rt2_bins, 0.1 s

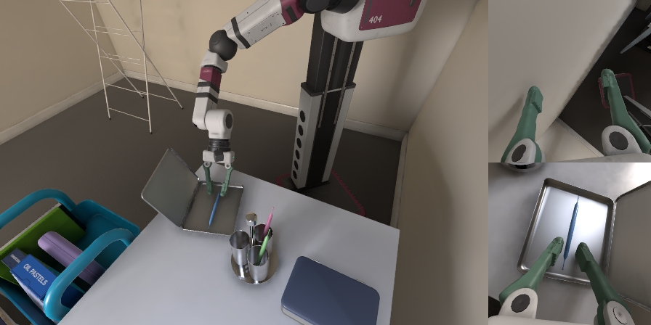R 253 -569 810, 56 -27 -78, -44 -90 0, 23. L 273 288 1285, 45 16 -88, 4 -99 -16, 100. Camera 724 -585 1376, -69 16 -70, 28 96 -6

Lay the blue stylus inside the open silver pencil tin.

0 128 128 141 128 128 128 141 128 128 128 128 128 128 0
